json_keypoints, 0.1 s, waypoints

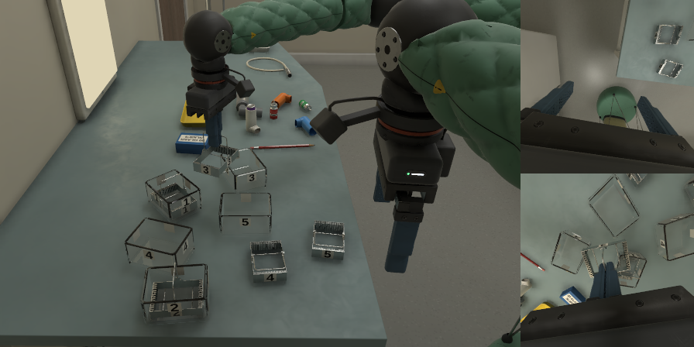R 922 -91 165, 0 0 -100, 32 95 0, 1. L 640 277 280, 0 0 -100, 0 -100 0, 110. Camera 744 686 615, 9 -82 -56, -99 -11 0
{"right": {"points": [922.1, -91.1, 284.7, 918.3, -100.8, 164.7, 924.9, -81.4, 164.6]}, "left": {"points": [640.5, 276.8, 400.0, 640.4, 211.7, 280.0, 640.2, 341.7, 279.9]}}

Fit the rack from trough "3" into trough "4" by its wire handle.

{"right": {"points": [944.5, -28.5, 284.7, 937.7, -34.8, 164.6, 951.9, -20.7, 164.7]}, "left": {"points": [640.6, 276.0, 399.2, 640.5, 211.0, 279.2, 640.3, 341.0, 279.3]}}
